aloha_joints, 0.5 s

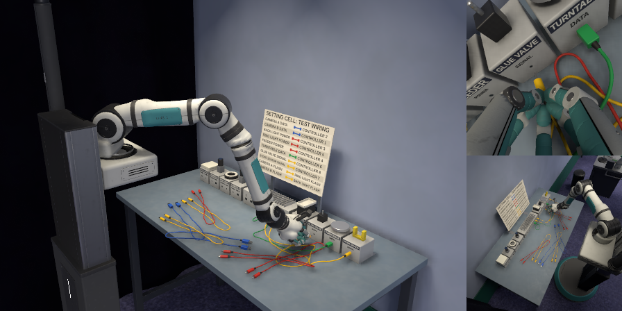R joints 44 76 83 118 35 25, 630 -376 864, 75 -1 -67, -67 1 -75, 6, tips 0 -12 147, 12 -4 148, 6 8 147, -7 8 147, -11 -4 148. Torso joints 878. Base. Camera -523 -1367 1748, 59 73 -34, 78 -63 0
[0.773, 1.318, 1.457, 2.052, 0.618, 0.438, 0.03, 0.000, -0.012, 0.147, 0.012, -0.004, 0.148, 0.006, 0.008, 0.147, -0.007, 0.008, 0.147, -0.011, -0.004, 0.148, 0.878, 0.000, 0.000, 0.000]

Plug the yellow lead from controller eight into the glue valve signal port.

[0.770, 1.351, 1.390, 1.994, 0.636, 0.486, 0.00, 0.000, -0.010, 0.146, 0.010, -0.004, 0.146, -0.005, 0.003, 0.140, 0.005, 0.005, 0.141, -0.009, -0.003, 0.146, 0.878, 0.000, 0.000, 0.000]
